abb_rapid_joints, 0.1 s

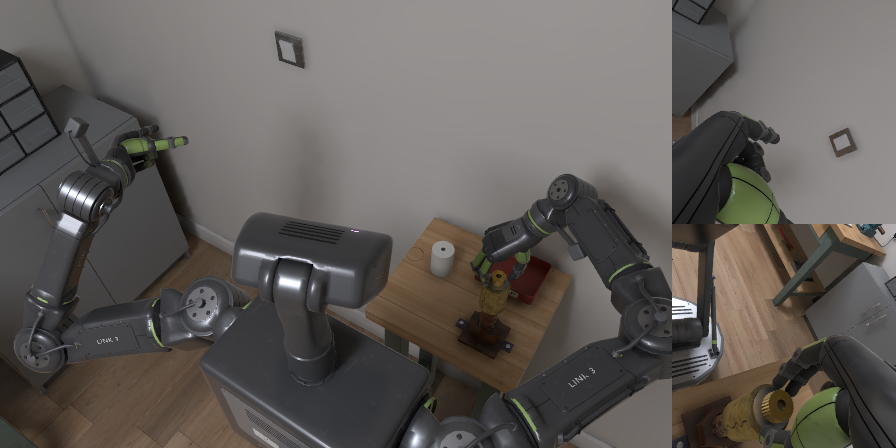R joints 103 32 -103 78 138 -84 -88, 462 -111 228, 1 -1 -100, -63 77 -2, 37, tips 16 21 124, 23 72 126, 6 72 125, -10 41 65, -22 39 59. L joints 114 130 -46 135 -89 80 -58, 231 485 507, 96 -23 -18, -18 -95 27, 72, tips 15 12 123, 15 -105 124, 6 -43 74, -10 -40 66, -21 -39 60. Torso joints 443. Base. Camera -241 -273 1146, 52 42 -74, 57 -82 -7
T_ROB_R: MoveAbsJ [102.9,32.2,-103.1,78.0,138.1,-83.9,-88.4], vmax, fine, tool0;
T_ROB_R: g_MoveTo 36.7;
T_ROB_R: Set_thumb [15.5,20.6,124.4];
T_ROB_R: Set_index [23.5,72.5,125.9];
T_ROB_R: Set_middle [5.9,72.3,125.1];
T_ROB_R: Set_ring [-9.9,40.6,65.0];
T_ROB_R: Set_little [-21.5,39.4,58.6];
T_ROB_L: MoveAbsJ [114.5,129.6,-46.4,134.7,-89.1,80.1,-58.2], vmax, fine, tool0;
T_ROB_L: g_MoveTo 71.6;
T_ROB_L: Set_thumb [15.1,12.3,123.0];
T_ROB_L: Set_index [15.1,-105.4,123.7];
T_ROB_L: Set_middle [6.0,-43.2,74.1];
T_ROB_L: Set_ring [-9.7,-40.3,66.1];
T_ROB_L: Set_little [-21.1,-38.6,59.6];
Set_torso [443.3];
Set_base [0.0,0.0,0.0];

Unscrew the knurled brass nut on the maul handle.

T_ROB_R: MoveAbsJ [107.4,40.9,-107.4,91.1,135.0,-63.7,-62.6], vmax, fine, tool0;
T_ROB_R: g_MoveTo 37.1;
T_ROB_R: Set_thumb [15.4,20.7,124.4];
T_ROB_R: Set_index [23.4,73.0,125.8];
T_ROB_R: Set_middle [5.8,72.7,125.2];
T_ROB_R: Set_ring [-9.9,40.6,65.7];
T_ROB_R: Set_little [-21.1,39.4,59.4];
T_ROB_L: MoveAbsJ [114.4,129.5,-46.4,134.6,-89.1,80.2,-58.3], vmax, fine, tool0;
T_ROB_L: g_MoveTo 72.0;
T_ROB_L: Set_thumb [15.0,12.0,123.1];
T_ROB_L: Set_index [15.5,-105.7,124.2];
T_ROB_L: Set_middle [6.1,-43.2,74.0];
T_ROB_L: Set_ring [-9.5,-40.5,66.7];
T_ROB_L: Set_little [-20.9,-38.6,59.4];
Set_torso [442.5];
Set_base [0.0,0.1,0.0];
